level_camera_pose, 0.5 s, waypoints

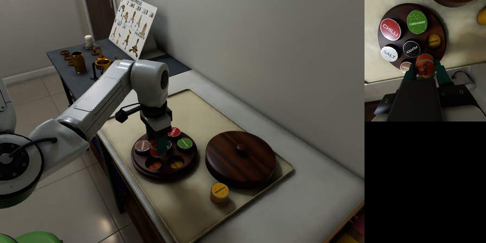R -73 516 526, 0 100 0, 54 0 -84, 49. Base. Camera 1469, 0 63 77, 100 0 0
R482629381500600500554500416049 B500500500

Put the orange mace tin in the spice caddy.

R478630378500600500554500416039
